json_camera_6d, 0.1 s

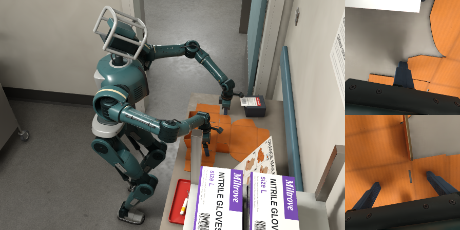R 193 169 1880, 20 74 64, -12 67 -73, 110. L 320 -12 2080, 3 74 67, -19 67 -72, 0. Base. Camera 1410, -3 -74 -67
{"right": {"position": [0.193, 0.169, 1.880], "rotation": [0.973, -0.066, -0.219, -0.119, 0.670, -0.733], "gripper": 0.110}, "left": {"position": [0.320, -0.012, 2.080], "rotation": [0.981, 0.103, -0.162, -0.189, 0.665, -0.722], "gripper": 0.000}, "base": [0.000, 0.000, 0.000]}

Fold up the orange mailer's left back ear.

{"right": {"position": [0.193, 0.181, 1.890], "rotation": [0.974, -0.066, -0.216, -0.118, 0.667, -0.735], "gripper": 0.110}, "left": {"position": [0.320, -0.009, 2.078], "rotation": [0.980, 0.111, -0.165, -0.197, 0.651, -0.733], "gripper": 0.000}, "base": [0.000, 0.000, 0.000]}
